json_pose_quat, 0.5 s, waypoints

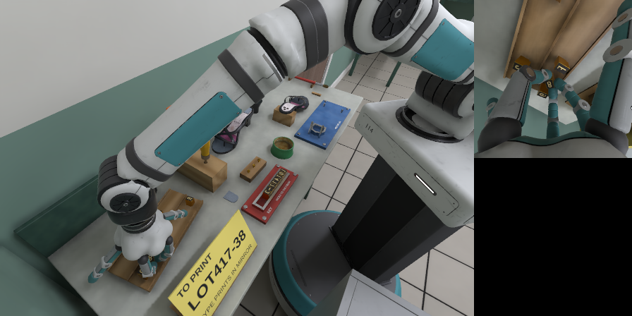R 729 80 839, 4 1 -100, -53 85 -1, 14, tips 0 -17 146, 111 -36 130, 5 7 147, -11 15 147, -111 -36 130. Base. Camera 619 338 1379, -19 -68 -71, -97 23 4
{"arm": {"position": [0.729, 0.080, 0.839], "rotation": [0.020, -0.275, 0.961, -0.001], "gripper": 0.014, "thumb": [0.000, -0.017, 0.146], "index": [0.111, -0.036, 0.130], "middle": [0.005, 0.007, 0.147], "ring": [-0.011, 0.015, 0.147], "little": [-0.111, -0.036, 0.130]}, "base": [0.000, 0.000, 0.000]}

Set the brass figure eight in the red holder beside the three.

{"arm": {"rotation": [0.021, -0.274, 0.962, 0.000], "gripper": 0.000, "thumb": [0.000, -0.014, 0.146], "index": [0.104, -0.034, 0.136], "middle": [0.005, 0.007, 0.145], "ring": [-0.009, 0.011, 0.145], "little": [-0.106, -0.035, 0.135]}}
